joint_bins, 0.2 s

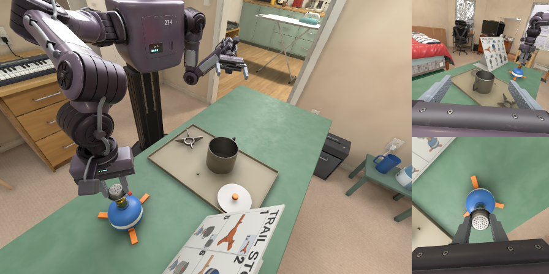R joints 113 40 -129 53 -82 28 -58, 589 -437 154, 0 0 -100, -40 -92 0, 34. L joints -7 2 36 144 -84 -11 -126, 431 154 247, 75 -65 -14, -65 -76 6, 110. Torso joints 672. Base. Camera 897 -468 575, -50 54 -67, 67 73 9

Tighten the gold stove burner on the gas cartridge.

128 127 128 127 127 128 211 0 129 129 128 128 128 128 129 255 127 128 128 128
